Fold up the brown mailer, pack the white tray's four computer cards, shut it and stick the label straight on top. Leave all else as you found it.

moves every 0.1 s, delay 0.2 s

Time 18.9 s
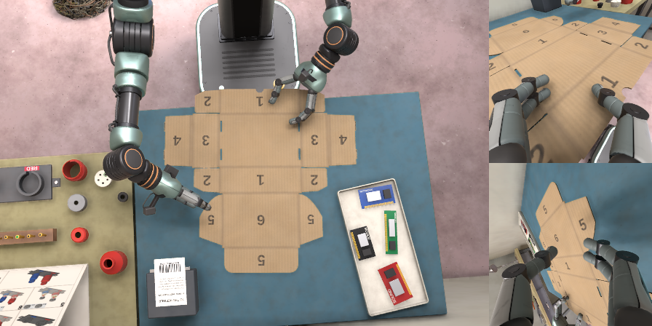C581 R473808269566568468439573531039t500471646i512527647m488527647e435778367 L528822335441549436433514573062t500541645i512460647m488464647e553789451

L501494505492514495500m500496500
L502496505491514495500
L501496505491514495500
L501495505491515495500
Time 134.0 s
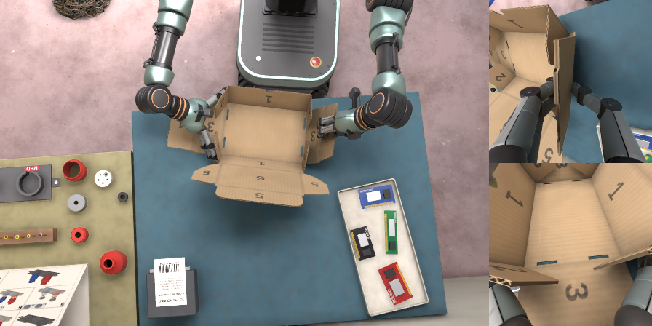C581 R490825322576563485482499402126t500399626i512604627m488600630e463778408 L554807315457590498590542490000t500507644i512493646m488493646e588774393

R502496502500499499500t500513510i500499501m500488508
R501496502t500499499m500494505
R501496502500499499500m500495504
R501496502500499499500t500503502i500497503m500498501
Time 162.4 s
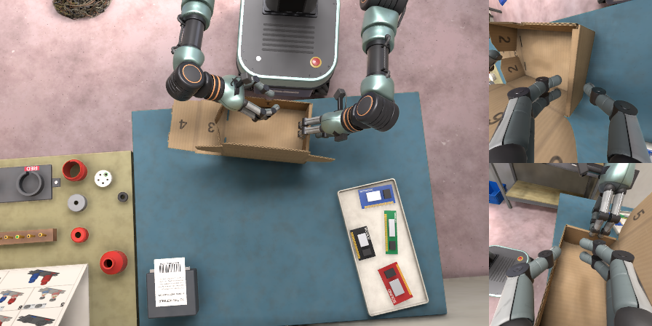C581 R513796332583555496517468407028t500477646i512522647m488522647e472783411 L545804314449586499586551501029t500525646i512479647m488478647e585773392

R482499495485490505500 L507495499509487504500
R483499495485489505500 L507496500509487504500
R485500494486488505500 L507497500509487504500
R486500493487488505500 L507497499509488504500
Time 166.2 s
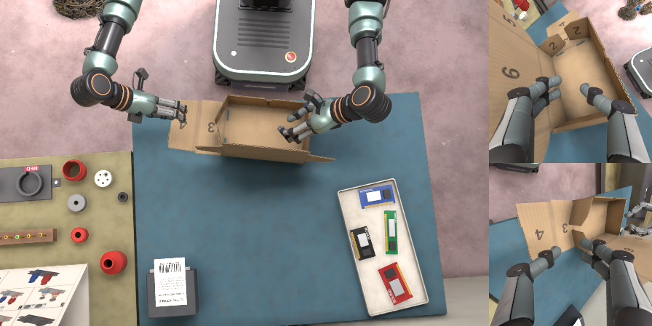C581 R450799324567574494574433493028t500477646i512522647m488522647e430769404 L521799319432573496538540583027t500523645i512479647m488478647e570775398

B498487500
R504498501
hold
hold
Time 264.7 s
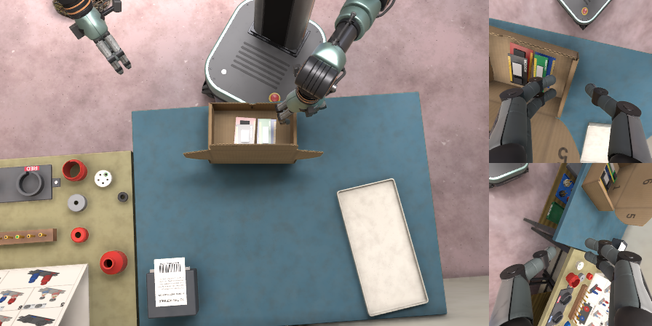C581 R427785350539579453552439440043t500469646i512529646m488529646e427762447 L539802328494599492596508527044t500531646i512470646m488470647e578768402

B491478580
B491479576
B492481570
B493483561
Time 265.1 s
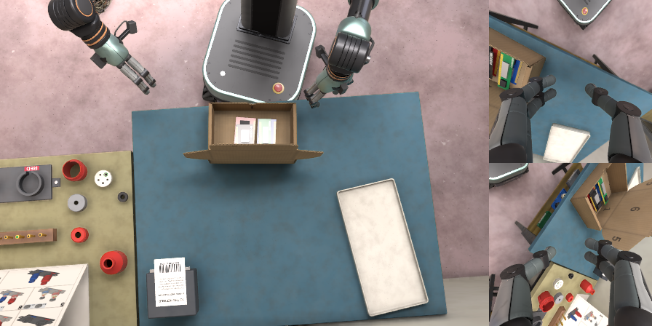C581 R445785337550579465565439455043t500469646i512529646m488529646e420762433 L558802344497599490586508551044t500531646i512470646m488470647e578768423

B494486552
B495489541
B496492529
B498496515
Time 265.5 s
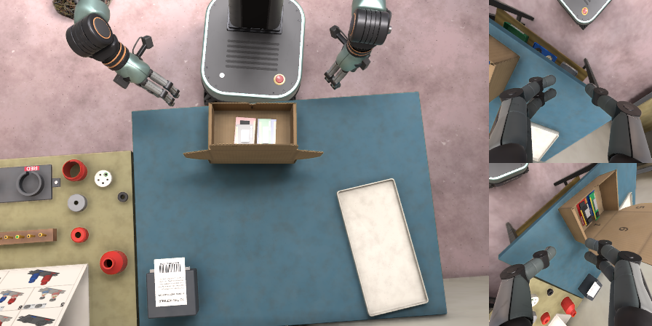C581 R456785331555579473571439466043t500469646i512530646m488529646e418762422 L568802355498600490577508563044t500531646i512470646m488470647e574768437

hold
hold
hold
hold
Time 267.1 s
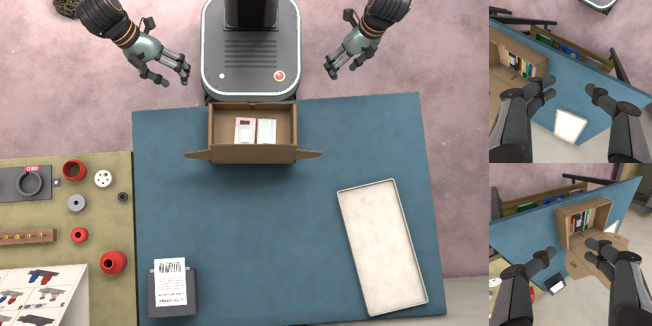C581 R459775341553577464584447510043t500469646i512530646m488529646e404756434 L561788350475592470590534529044t500531646i512470646m488470647e591764440

L490481491490515508500
L490481490490515507500
L490481490490514507500
L490482491490513507500
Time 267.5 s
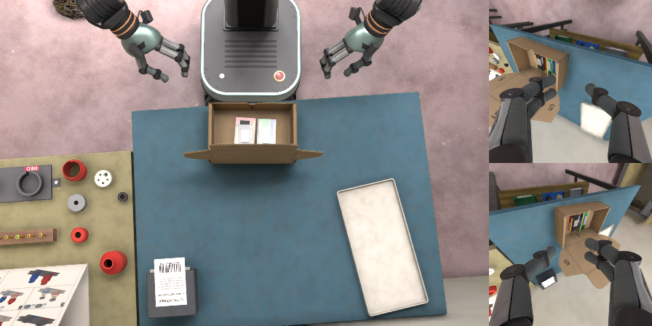C581 R460774342553576463584449516043t500469646i512530646m488529646e403755435 L556779345457583464589546500044t500531646i512470646m488470647e603759438

L494488495493509504500
hold
hold
hold
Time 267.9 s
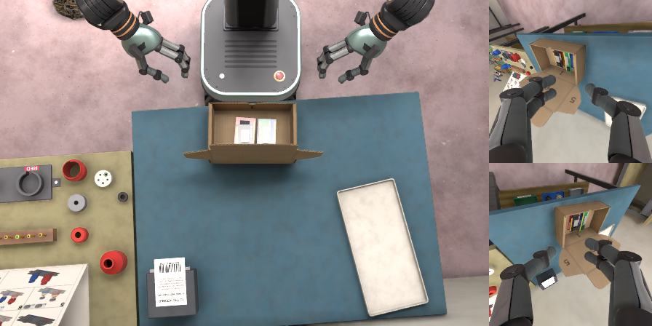C581 R460774342553576463584449516043t500469646i512530646m488529646e403755435 L553774343447576462585551484044t500531646i512470646m488470647e607757435

hold
R502498483496494503500 L499498483496505498500
R504497466492489506500 L497496465492511495500
R506496455490486507500 L495495454490514493500
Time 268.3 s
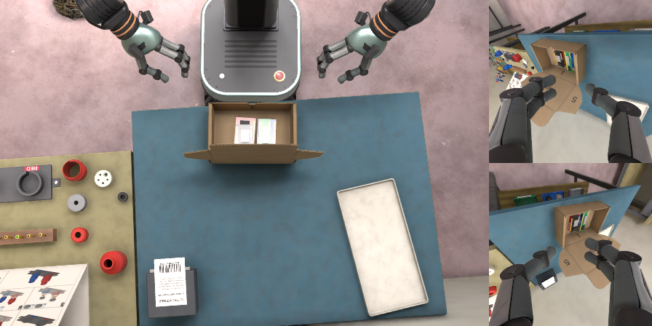C581 R460773338553576462585451522043t500469646i512530646m488529646e405757433 L553773339447576462585549479044t500531646i512470646m488470647e606758434

R505496454490485508500 L494496453490514493500
R505495456490485508500 L494495455490514493500
R505494459490486507500 L494494458490513493500
R506494461489486507500 L495494460490513493500
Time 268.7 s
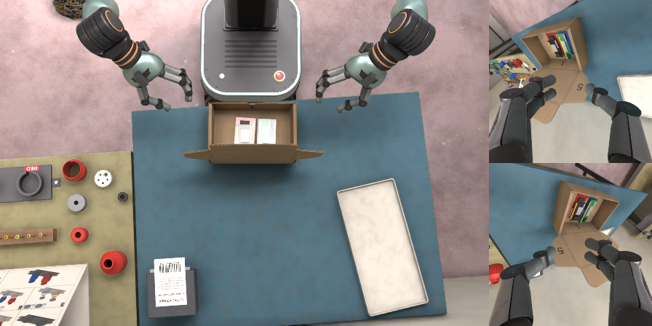C581 R462773321553576463582463543043t500469646i512530646m488529646e421763414 L551772321447576462583538458044t500531646i512470646m488470647e590763414

R506496460489486507500 L494496459489513493500
R509502462490487507500 L490504464491511494500
R514509465491489506500 L485513469492509495500
R518519479495493504500 L481521483495505497500
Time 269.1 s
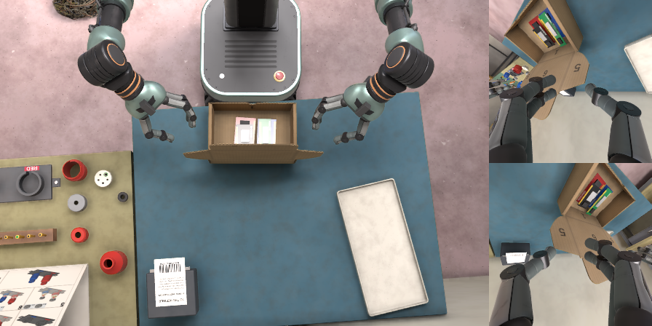C581 R466772303554576463573480565043t500469646i512530646m488529646e431760399 L547773303447576462575522438044t500531646i512470646m488470647e581761399

R520525492498498502500 L480524495
R520525501500502500500 L482522503502497501500
R516519504503506498500 L486516504504494503500
R510511504506510495500 L491509504507490505500
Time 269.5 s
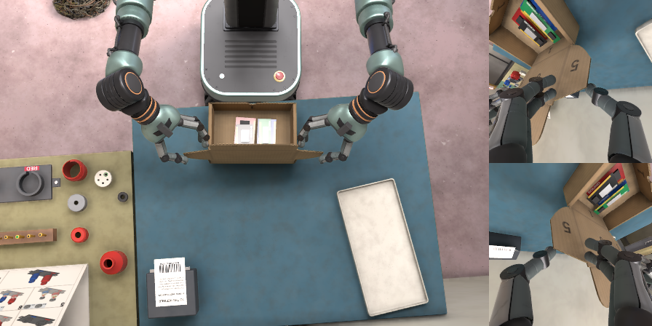C581 R474782299553576463572482567043t500469646i512530646m488529646e442761396 L539782299447576462575521437044t500531646i512470646m488470647e571761398

R504502502508513493500 L497502503508488506500
R501498503510514493500 L499497502509487507500
R500496504510514493500 L500496503510486507500
R500496505510514493500 L500496505510486507500
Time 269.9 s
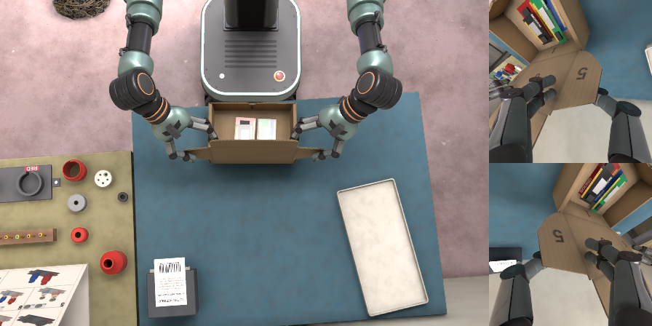C581 R476784299553576463580469551044t500469646i512530646m488530646e444762398 L538783300447575462582534454044t500531646i512470646m488470647e569762399

R500496505510515492500 L499496505510486507500
R501496505510515492500 L499496505509486507500
R501496505510514493500 L499496505509486507500
R501496505510514493500 L498497506510486507500t500499500
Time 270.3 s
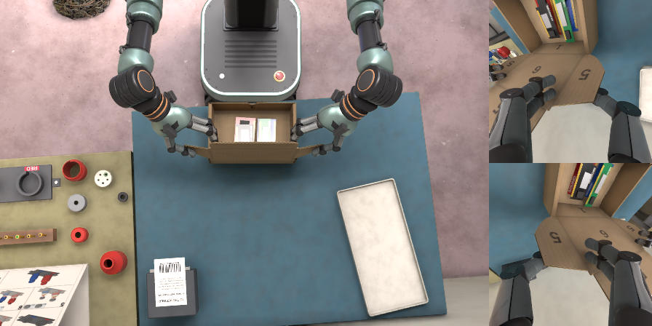C581 R476783301554576463584454528044t500469646i512530646m488530646e444762399 L538782302447575461585547476044t500531646i512470646m488470647e568762400

R502497506510514493500 L498497506510486507500
R503497506510515493500m500500501 L497498506510486507500m500501500
R504497506510515492500 L496497506510486507500
R505498506510515492500 L495498506510486507500
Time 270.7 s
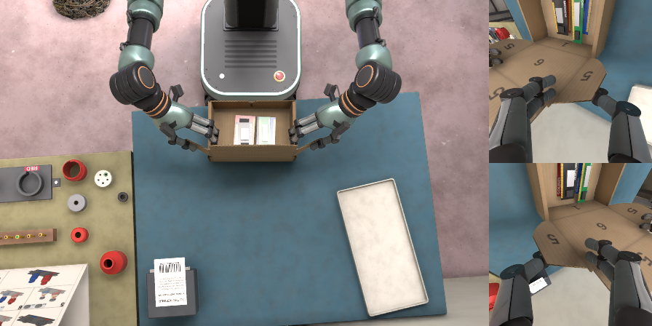C581 R477782303553576463583444503044t500468646i512530646m488529647e445763400 L536782304447576462582557500044t500531646i512470646m488470647e568763402

R506498506510515493500t500502499 L494498506509486507500
R507498506510515493500m500501500 L493498505509486507500
R509498505510514493500m500502500 L491498505510486507500m500499500
R514499504510514492500t500502500 L487499504510486507500t500498499
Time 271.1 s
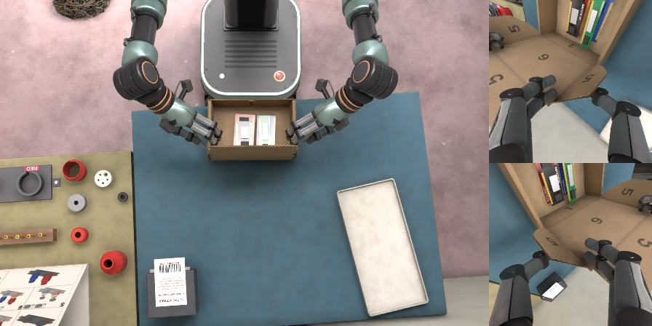C581 R479781305553576462575437479043t500468645i512530646m488527647e447763402 L534781305447576461574563523043t500532646i512470646m488472646e565764403

R517499504510514493500m500504500 L484499504509487507500m500498500
R512499503506509495500 L488499503506492505500
R506499502t500502500m500505501 Lm500498500
hold
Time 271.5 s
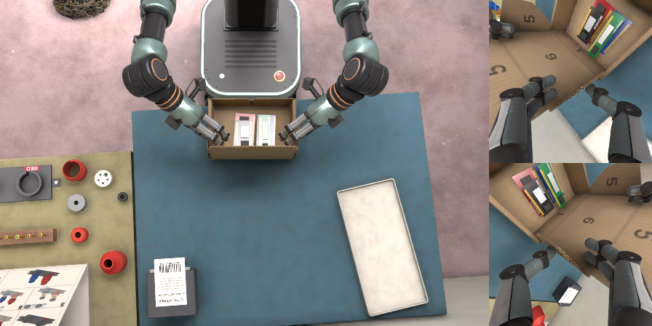C581 R484781306553576462565435461043t500469645i512530646m488528646e453764403 L530781306447576462564565541043t500531645i512470646m488471646e560764404

L499499501
Rm500504501 Lt500498500m500498500
Rt500501500i500497500m500498500 Lt500500501i500504500m500503500
R501499502500497501500i500496500m500495500 L500499502499502500500i500505500m500504500
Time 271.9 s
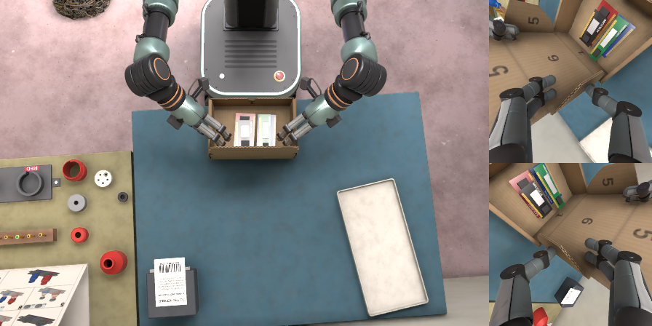C581 R484781306553576462565435461043t500469645i512530646m488529647e453764403 L530781306447576462564565541043t500531645i512470646m488471646e560764404

R500499502499495501500t500499500 L500499502499504499500t500501500
R500499502499495501500i500496501m500495500 L500499502499505499500i500505500m500504500
R500499501499495501500t500501500i500496501m500495500 L500499501499505499500i500505500m500504500
R500499501499494501500t500501500i500496500m500495500 L500499501499505499500i500505500m500504500
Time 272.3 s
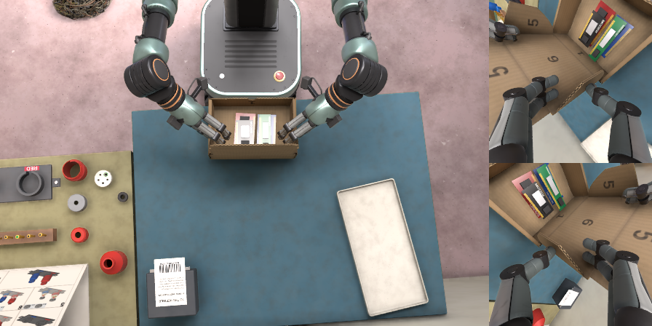C581 R484781306555576465568435465040t500468646i512525647m488524647e452763402 L530781307446576464566565537040t500533646i512476646m488475646e560763403

R499499501499494501500t500501500i500494500m500495500 L500499501499505499500i500505500m500504500
R499499502499495500500i500494500m500495500 L500500502499505499500i500505500m500504500
R500499502499495500500i500495500m500495500 L500500502499505499500t500499500i500505500m500504500
R500500502499495501500i500494500m500495500 L500499502499505500500i500505500m500504500
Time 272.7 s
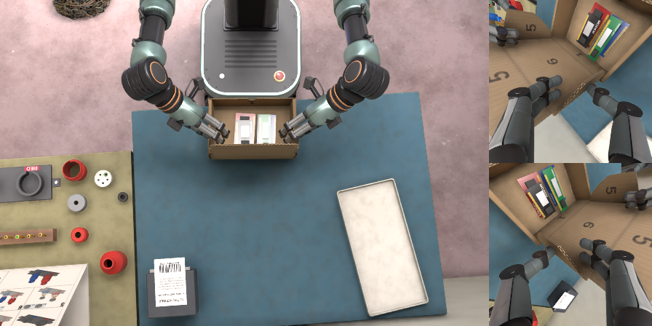C581 R484781307557576468571435471034t500468646i512519647m488518647e451763401 L530781307445576467570564531035t500533645i512482646m488480646e561763402

R500499502499495501500i500494500m500495500 L501499502499505500500i500505500m500504500
R500499502499495501500i500494500m500495500 L501499502499505499500i500505500m500504500
R500499502499494501500i500494500m500495500 L501499502499505499500i500505500m500504500
R499499502499494501500i500494500m500495500 L500499502499506499500i500505500m500504500
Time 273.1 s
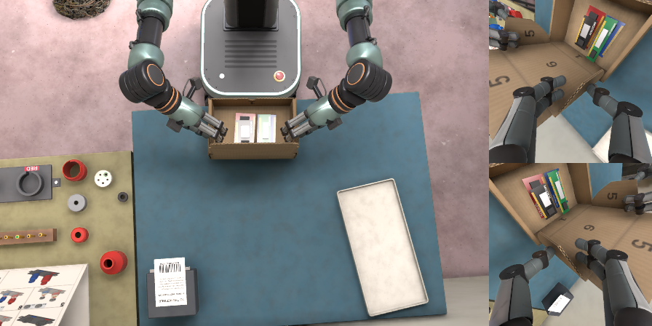C581 R484781307558577471574436478028t500468646i512512647m488513647e450762400 L530781308443576470573564525030t500533646i512488647m488485646e563763401

R499499501499495500500i500494500m500495500 L500500502499505499500i500505500m500504500
R500499501i500494500m500495500 L500499501499503500500i500505500m500504500
R500499501500499500500i500499499m500499499 L500499501i500505500m500504500
Rt500507499i500497498m500497498 Lm500504500
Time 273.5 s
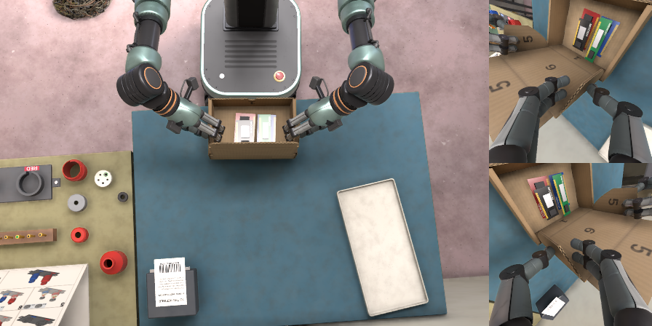C581 R483781307559576474575436482022t500467646i512506647m488507647e449762398 L530781308442577472574564520025t500533646i512493647m488489646e564762400

Lm500504500
Rt500507499i500497499m500497499 Lm500504500
R501499502t500506499 Lm500504500
Ri500498500m500498500 Lt500494499i500504498m500502499
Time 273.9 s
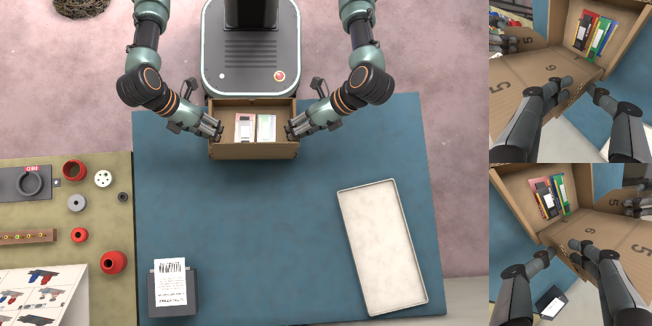C581 R483781307559577474575437482017t500471646i512504645m488505645e449762398 L530781308442576472574564520022t500533646i512496647m488493646e564762400

Rt500505499i500498500m500498500
Rt500505499 Lt500493499i500504499m500501499
Ri500498500m500498500 Li500503499m500501499
Rt500505499
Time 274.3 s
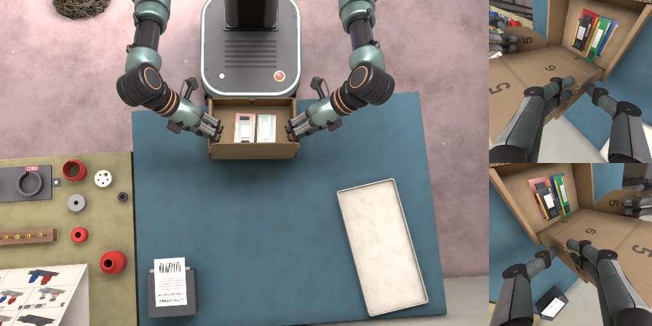C581 R483781307559577474575437482012t500473645i512502645m488503645e449762398 L530781308442576472574564520016t500530645i512499645m488495645e564762400

R500499501i500498500m500498500 Lt500496499i500502500m500502500
Rt500505499 Lt500496499
hold
Rt500505499i500498500m500498500 Lt500496500i500501500m500501500
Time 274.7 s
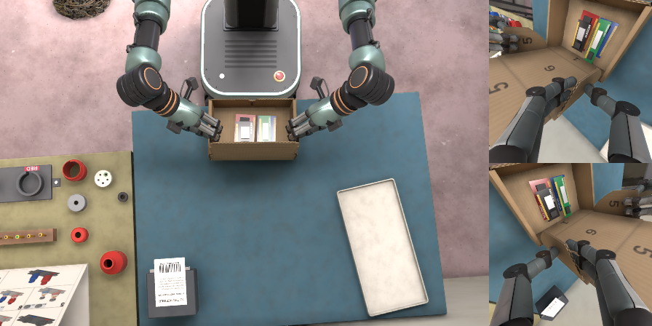C581 R483781307559577474575437482009t500474645i512500645m488502645e449762398 L530781308442576472574564520012t500528645i512502645m488497645e564762400

Li500502500m500501500
Rt500505499 Lm500502500
Rt500505499i500499499m500497499 Lt500496499
Lt500495499m500502500
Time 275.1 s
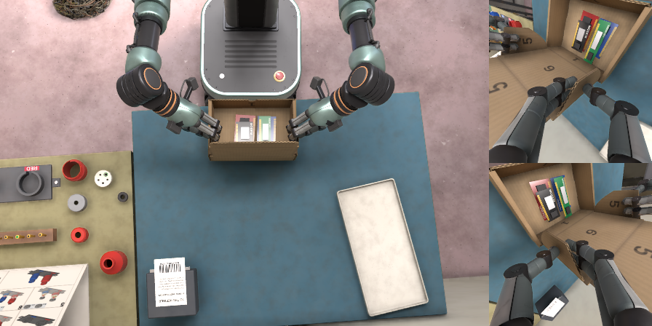C581 R483781307559577474575437482007t500475645i512498645m488501646e449762398 L530781308442576472574564520009t500527645i512503645m488498645e564762400

Rt500506498i500498499m500496498 Lm500502499
Rt500507498m500496498
Rt500508498i500498499m500495498 Lt500495499i500501499m500504499
Rt500508498i500498499m500494497 Lt500494499i500502499
Rt500509498i500497499 Lt500493498m500505498
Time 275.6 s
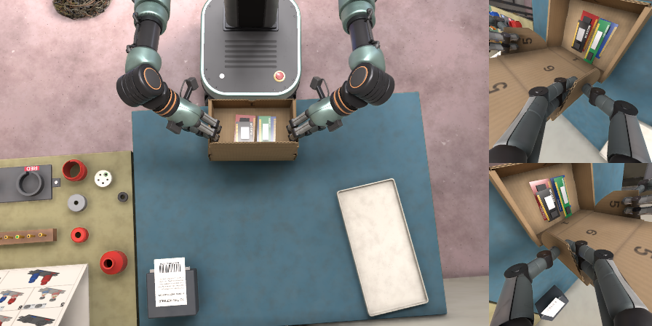C581 R483781307559577474575437482005t500476645i512496644m488501646e449762398 L530781308442576472574564520008t500526645i512504645m488498646e564762400

Rt500510497m500492496 Lt500492498i500502499m500506497
Rt500510497i500496498 Lt500492498i500502499m500507497
Rt500511497i500495498m500491496 Lt500491498i500503499m500507497
Rt500512496i500494497m500490495 Lt500491497i500504498m500508496
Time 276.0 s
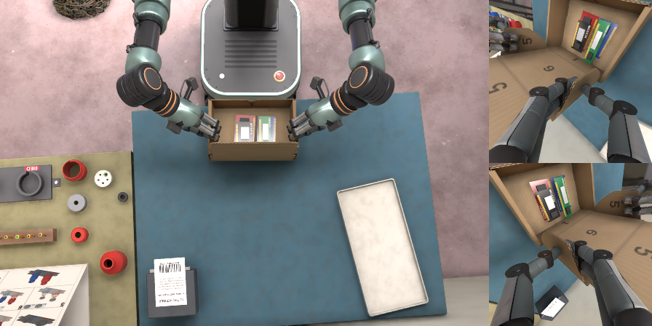C581 R483781307559577474575437482004t500477645i512496644m488501646e449762398 L530781308442576472574564520005t500524645i512505644m488499646e564762400

R501499502498500500500t500513496m500489495 L500499502499500500500t500490497m500509496
R501501507492500500500t500514495i500493496m500488494 L500501507493500500500t500489496m500510495
R501504513486500500500t500515495 L500504513485500500500t500488496i500505497
R501506518482500499500i500492496m500487494 L500506518481500500500m500511494
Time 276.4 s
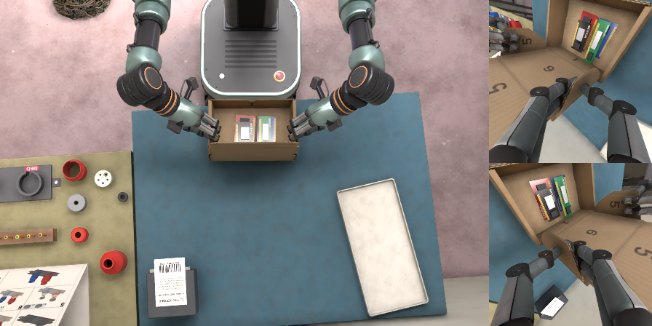C581 R483782308558575469576436487003t500478645i512495644m488500646e449763401 L530782309442575468575565516004t500523645i512506644m488499646e564763402

R501506518481500499500t500516494m500486493 L500506518481500501500t500487496i500506497m500512494
R501508516481500499500t500517494i500491495 L500508515481500501500t500486496
R501511513480500500500t500518493i500490494m500485491 L500510513481499501500t500486495i500507496m500513493
R501512511481500500500 L499511512481499500500t500485495i500508495
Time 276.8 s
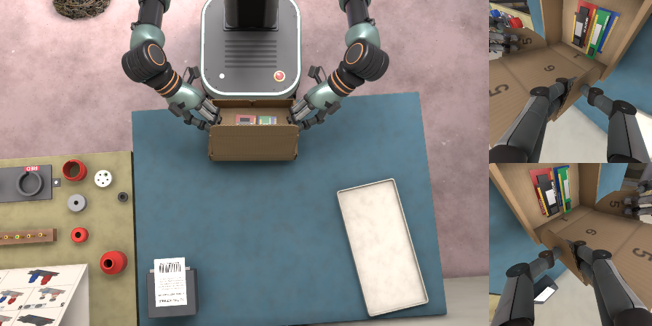C581 R484785315559564451575434504002t500478645i512495644m488500646e449767418 L530785315442563449575566497003t500523645i512506644m488499646e564768420

R501513512481500499500t500519493i500489494m500484491 L499512512481500500500t500485495i500509495m500515492
R500512512481500499500i500488493m500483490 L499512511481500501500t500484494i500509494
R500514511480500499500t500520492i500487492 L500515511481500501500
R501516509481500499500i500486492m500482489 L500516510481500501500t500482494i500511494m500516491
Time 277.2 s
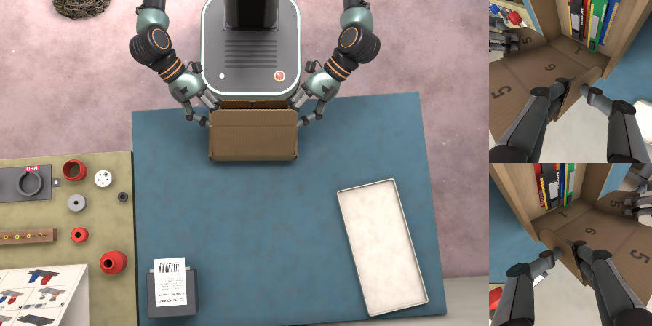C581 R484790319559548435575438522001t500479644i512496644m488500646e449768434 L530790319442547434575564480002t500522644i512506644m488500646e563768435

R501517508481500499500 L499516508481500500500
R501517507481499500500t500521491i500486491m500481488 L499517507480500500500t500481493i500512493m500517490
R500516506482500500500 L500516506482500500500i500513491m500518489
R499511503488500500500 L501511504488500500500
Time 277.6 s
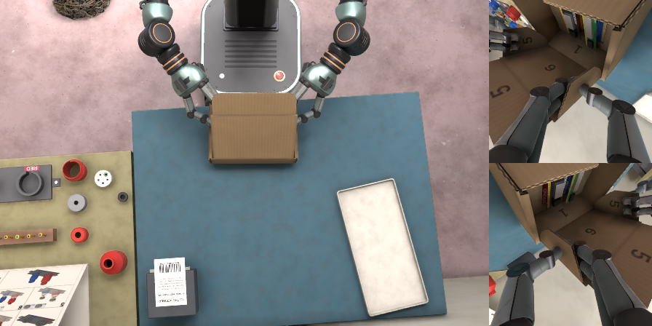C581 R484796322559529425575445538001t500479644i512495644m488500646e449767443 L530796322443528423575556464002t500522644i512506644m488500646e563767445

R500503501
hold
hold
L499499500
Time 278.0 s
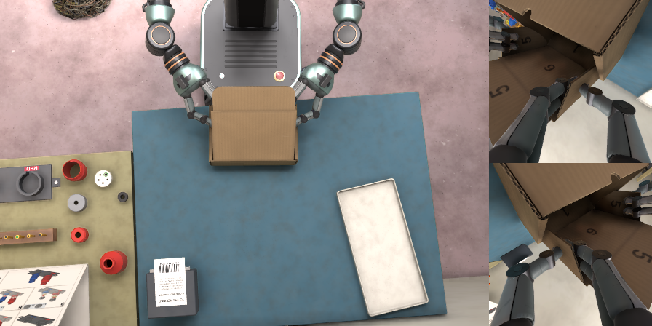C581 R483798322559524423575448541001t500480644i512495644m488500646e449767445 L530798322443523421576553461001t500522644i512506644m488500646e563767446

hold
hold
hold
R501503502t500516495i500490494m500484491 L500504502t500485494i500510494m500515491
R501508503499500499500t500513496i500492495m500486492 L500508503t500488496i500507496m500513493
